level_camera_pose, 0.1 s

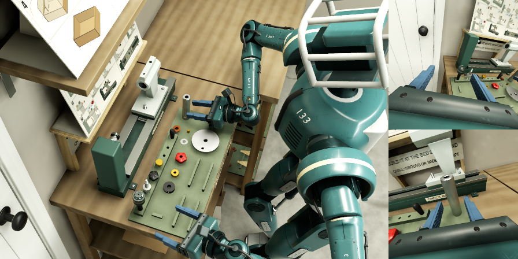R 44 1254 1013, -92 25 31, 32 0 95, 50. L -21 1127 520, -81 26 52, 54 1 84, 86. Base. Camera 1324, 3 80 59, 100 -4 0
R511813503408525531532500595050 L495782380419526552554501584086 B500500500

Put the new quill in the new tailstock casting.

R508815504
